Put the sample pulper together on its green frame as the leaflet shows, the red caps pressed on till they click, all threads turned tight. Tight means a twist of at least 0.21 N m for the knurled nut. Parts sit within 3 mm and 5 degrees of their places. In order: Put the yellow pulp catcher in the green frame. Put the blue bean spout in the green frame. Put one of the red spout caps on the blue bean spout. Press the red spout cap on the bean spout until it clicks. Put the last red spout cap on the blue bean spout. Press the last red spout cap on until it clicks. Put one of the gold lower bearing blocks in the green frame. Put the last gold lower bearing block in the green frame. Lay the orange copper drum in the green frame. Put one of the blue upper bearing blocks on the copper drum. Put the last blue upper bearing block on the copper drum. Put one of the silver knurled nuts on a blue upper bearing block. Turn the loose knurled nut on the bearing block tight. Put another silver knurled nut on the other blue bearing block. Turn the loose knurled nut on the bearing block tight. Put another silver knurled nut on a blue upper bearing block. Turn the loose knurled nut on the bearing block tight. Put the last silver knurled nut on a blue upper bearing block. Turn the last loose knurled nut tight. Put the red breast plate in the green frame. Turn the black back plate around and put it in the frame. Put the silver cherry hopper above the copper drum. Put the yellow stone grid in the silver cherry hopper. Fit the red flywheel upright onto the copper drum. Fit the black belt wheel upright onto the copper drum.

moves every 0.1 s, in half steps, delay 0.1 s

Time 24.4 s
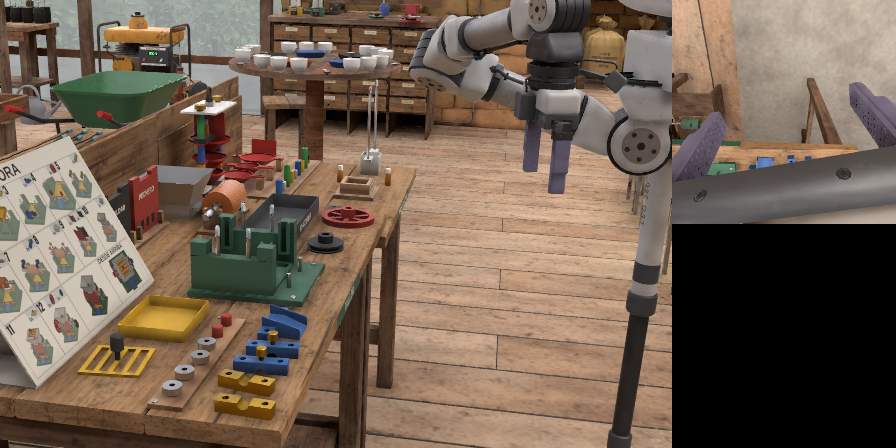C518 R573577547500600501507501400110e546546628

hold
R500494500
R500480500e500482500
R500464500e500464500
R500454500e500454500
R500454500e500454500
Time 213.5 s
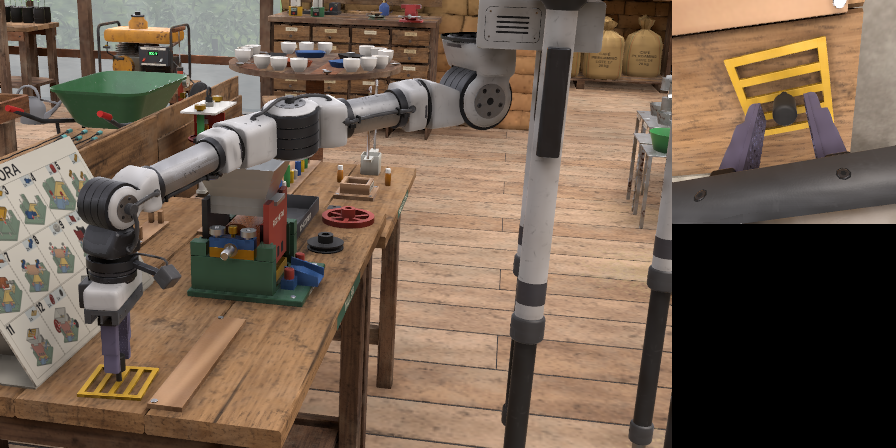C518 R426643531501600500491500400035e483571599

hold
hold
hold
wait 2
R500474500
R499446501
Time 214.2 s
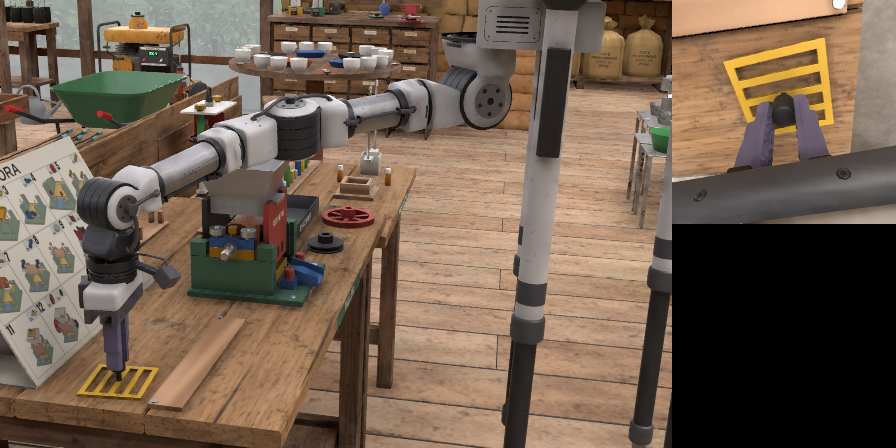C518 R426641531500600500491500400019e483570600

R500410503
R504386507
R505374514
R508374520
R511376528
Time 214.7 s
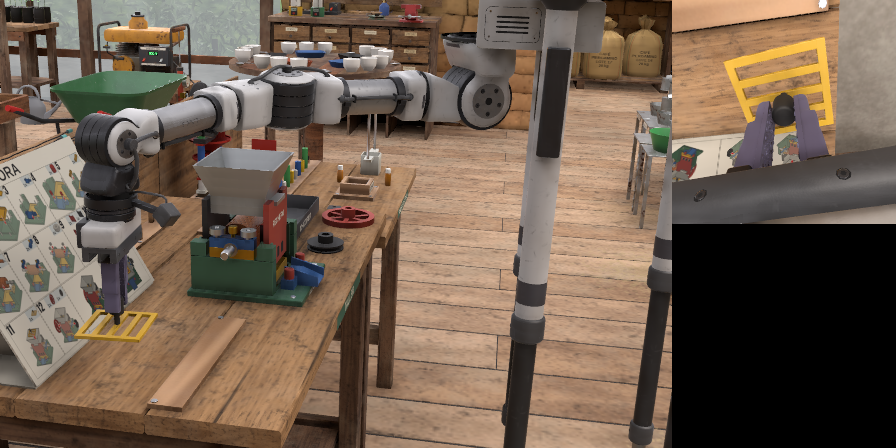C518 R427611533500600500491500400019e480554606

R515380538
R518386553500502500500
R523392564
R527404580501502499500
R531418590501504499500
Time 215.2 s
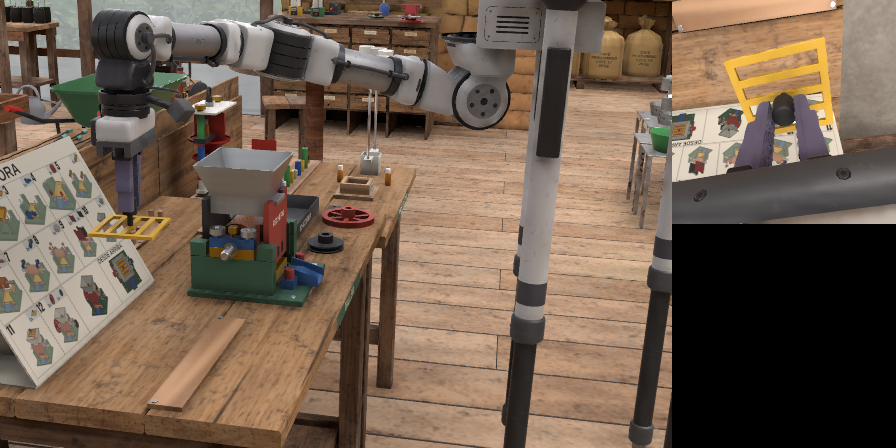C518 R432583546499600500490500400019e478538625

R535436602
R538452611500504497500
R540468617e516472623
R542482621501504499500
R543494622501504499500
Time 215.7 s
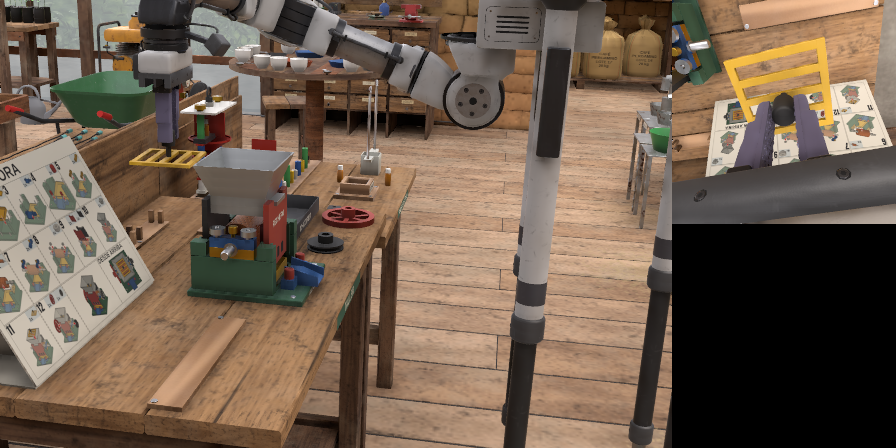C518 R442569575500600500487500401019e481529658

R542502621
R540508622500504497500
R542512621
R542516621501504499500
R540526619501504499500
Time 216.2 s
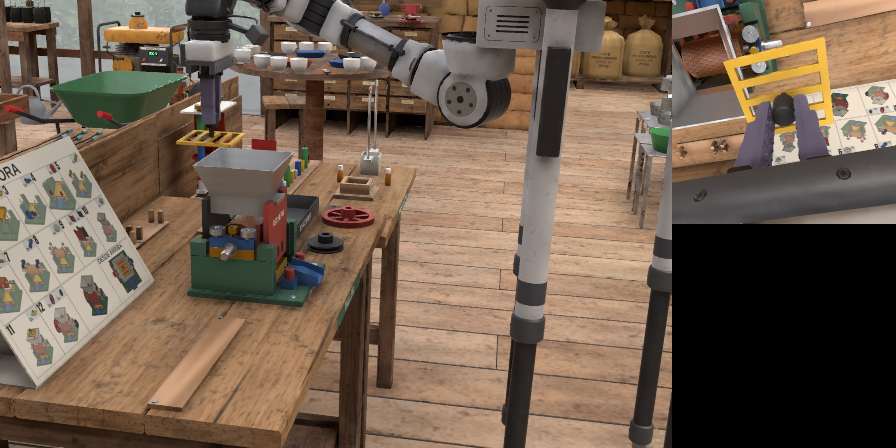C518 R453571608500600501484501401019e494531690

R538542611
R532560597500502497500
R520580564
R508590528
R501574507e504530513
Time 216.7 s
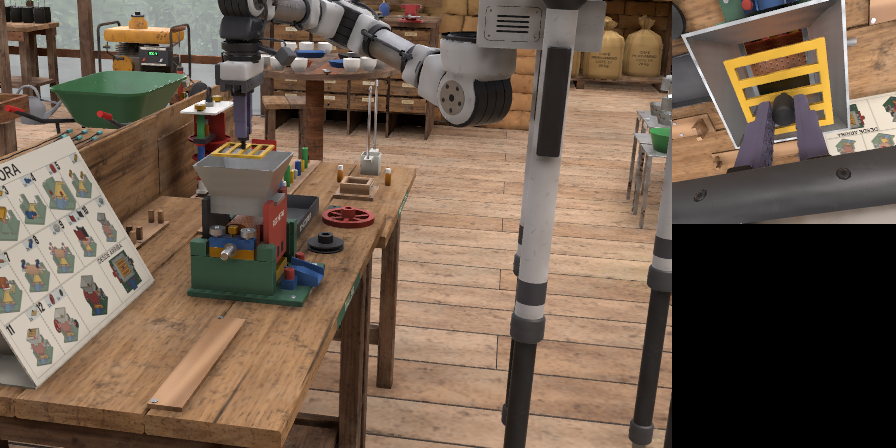C518 R462589633501600501482502402019e506542708

R500550500
R501524499
R500508500
hold
hold
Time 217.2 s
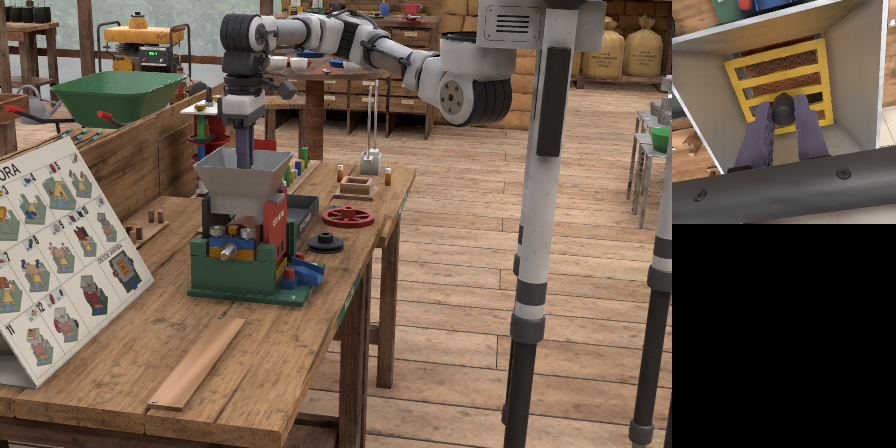C518 R462596633501600501482502402019e507545709

R501504499499502501500
R503510497
R501516499
R500522500
R500526500
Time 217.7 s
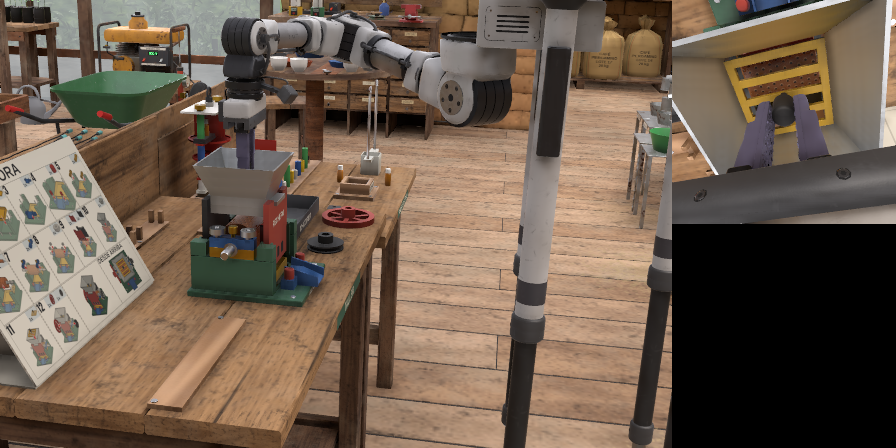C518 R462599632501600501481501402019e507547710

R501526501
R500518500
hold
hold
R500502500500500500511
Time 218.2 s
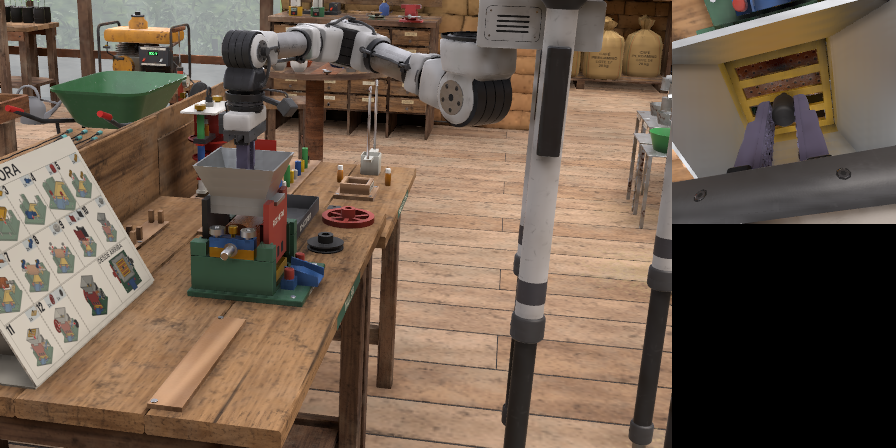C518 R462603633501600501481501402019e507548710

hold
hold
hold
hold
hold
R500486500
